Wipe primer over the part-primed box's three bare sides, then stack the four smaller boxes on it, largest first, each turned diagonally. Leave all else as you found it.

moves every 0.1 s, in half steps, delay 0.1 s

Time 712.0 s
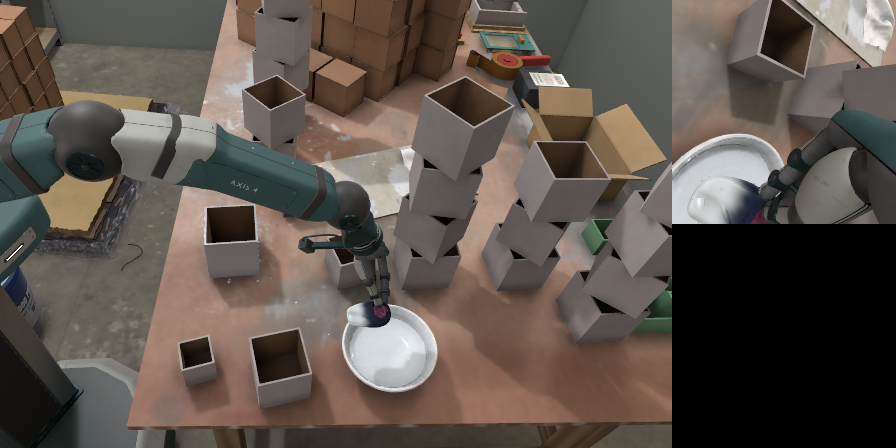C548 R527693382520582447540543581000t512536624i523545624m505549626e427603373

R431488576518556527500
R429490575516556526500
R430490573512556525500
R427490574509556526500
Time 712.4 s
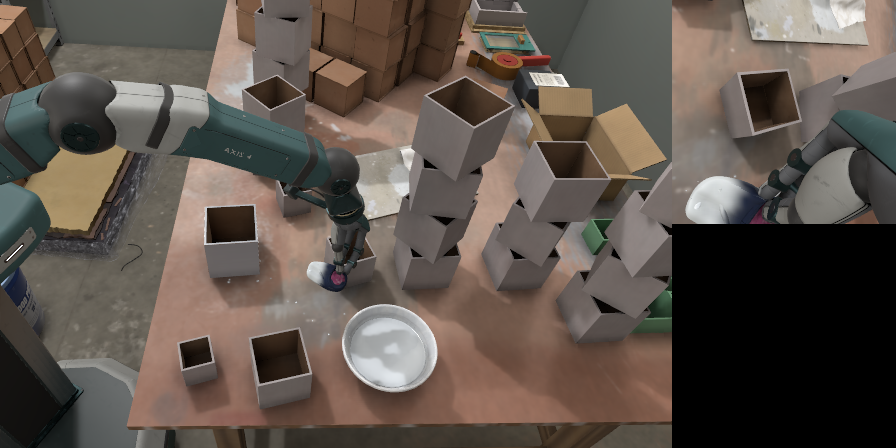C548 R510691398484589458563542566000t512536624i523545624m505549626e423598380

R429490575505556525500
R427490574503556524500
R429492572500556522500
R433492566496552519500
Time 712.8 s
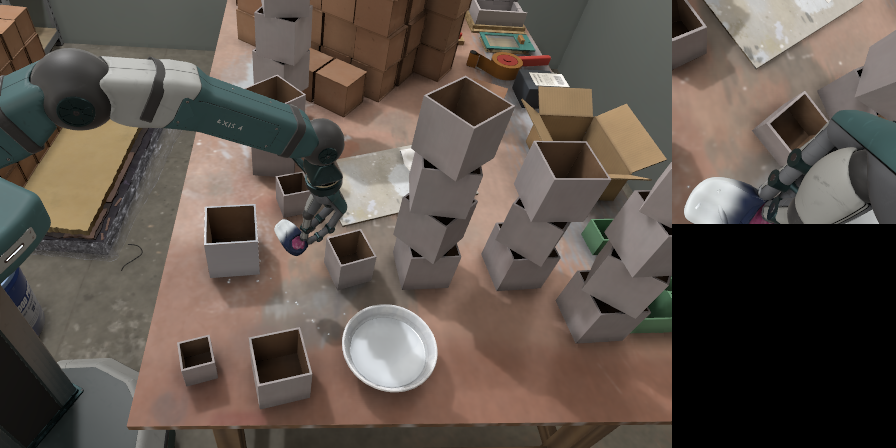C548 R493689415454585475576552538000t512536624i523545624m505549626e420595387

R457494541497532512500
R485498514498512506500
hold
hold
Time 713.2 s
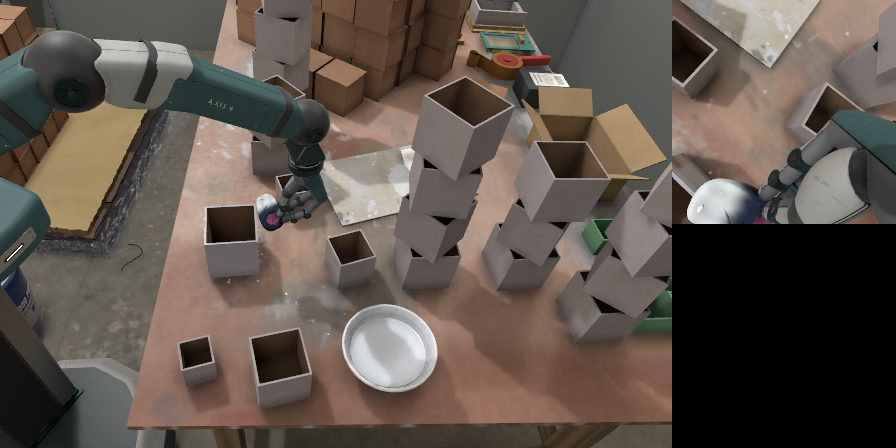C548 R483688425441580487578560518000t512536624i523545624m505549626e417593391

hold
hold
hold
hold
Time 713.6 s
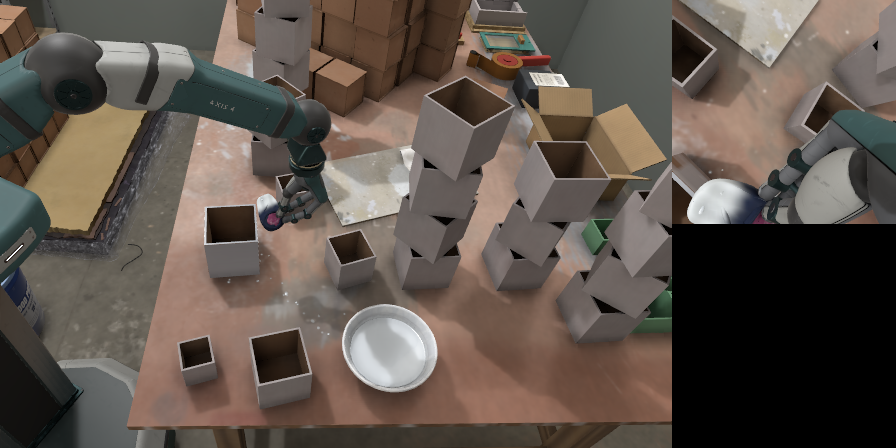C548 R484688424441580487578560517000t512536624i523545624m505549626e418593391

hold
hold
R497534498
R492570497
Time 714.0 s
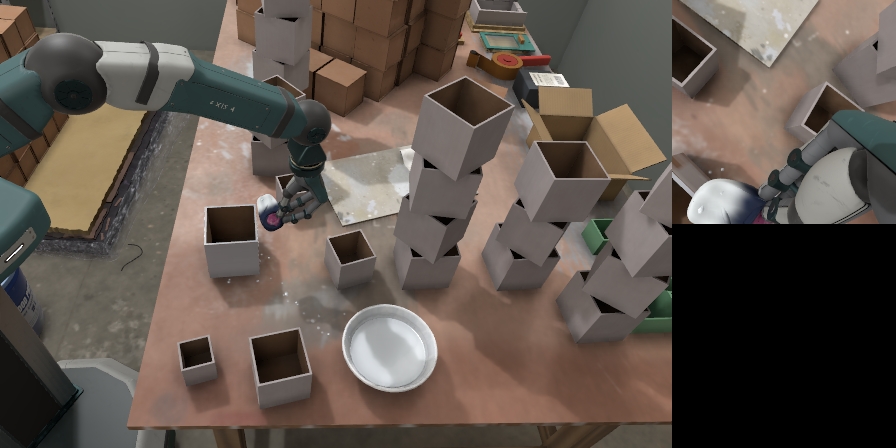C548 R484688424441580487578560517000t512536624i523545624m505549626e418593391

R492586497
R494584498
R493590495
R495596497
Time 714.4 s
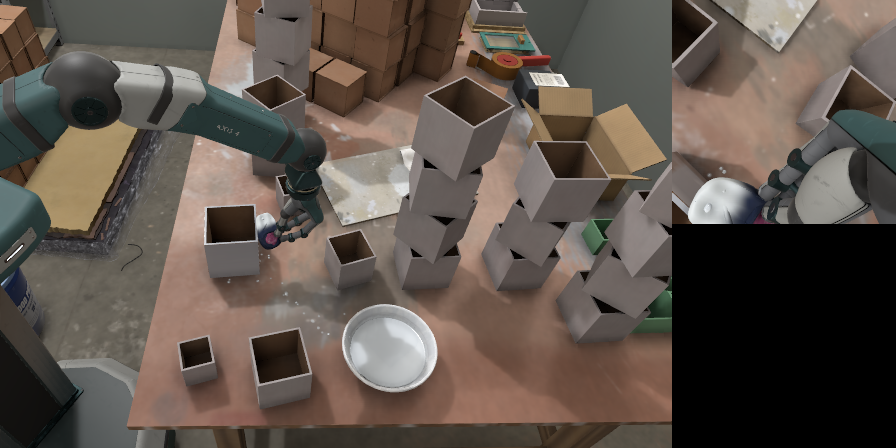C548 R482704424441579487578561517000t512536624i523545624m505549626e420601392

R492584497
R489564498
R492546497
R496536502
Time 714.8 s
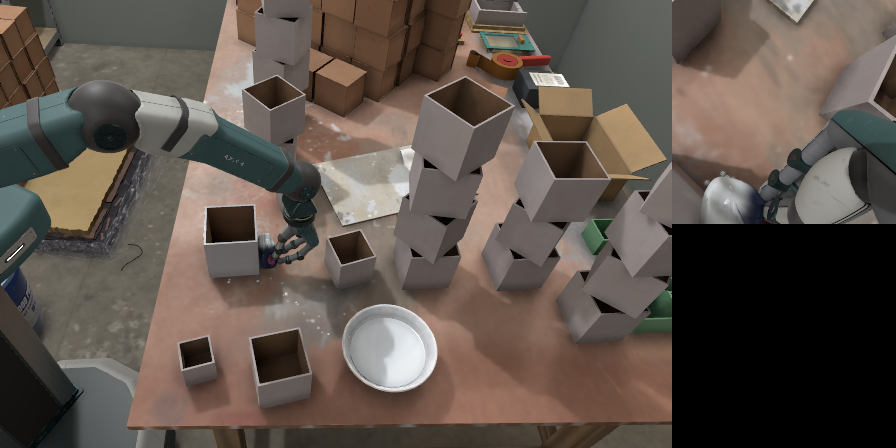C548 R481722423441579487577561517000t512536624i523545624m505549626e423612394

R493528524
R489520544
R500510536
R510502517
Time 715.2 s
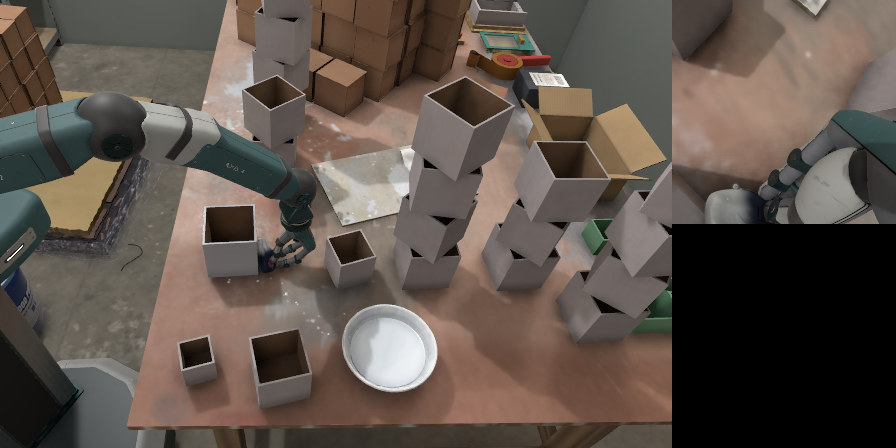C548 R479728428441580487578561517000t512536624i523545624m505549626e423617396

R514478505
R512456501
R497444498
R482452495
